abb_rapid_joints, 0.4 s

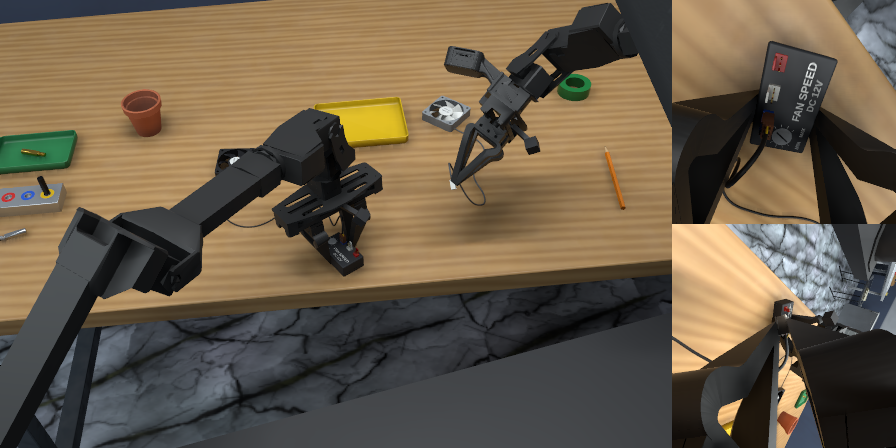R joints 24 25 97 59 68 -47, 406 -143 920, -26 75 -61, -55 41 73, 7. L joints 49 59 40 5 83 67, 424 22 812, -9 -3 -100, -32 95 0, 34. Camera -244 165 1567, 68 -15 -72, -27 -96 -5
T_ROB_R: MoveAbsJ [23.6,25.5,97.1,58.6,67.7,-47.2], vmax, fine, tool0;
T_ROB_R: g_MoveTo 7.3;
T_ROB_L: MoveAbsJ [49.1,59.0,40.2,5.2,82.7,67.0], vmax, fine, tool0;
T_ROB_L: g_MoveTo 33.8;

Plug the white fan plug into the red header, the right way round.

T_ROB_R: MoveAbsJ [25.2,30.3,87.2,53.6,75.9,-71.2], vmax, fine, tool0;
T_ROB_R: g_MoveTo 0.0;
T_ROB_L: MoveAbsJ [50.5,59.1,39.4,5.4,81.6,84.6], vmax, fine, tool0;
T_ROB_L: g_MoveTo 23.8;
